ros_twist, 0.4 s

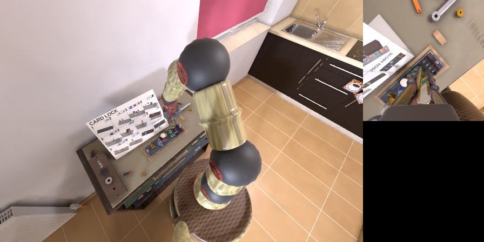R 482 -26 104, 0 -1 -100, -46 -89 1, 10. Base. Camera 37 157 901, 47 -26 -84, -49 -87 0

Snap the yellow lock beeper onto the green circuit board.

twist: {linear: {x: 0.012, y: 0.046, z: -0.073}, angular: {x: 0.01, y: -0.01, z: -0.16}}
gripper: {position: 0.000}
cmd_vel: {linear: {x: 0.000, y: 0.000}, angular: {z: 0.000}}
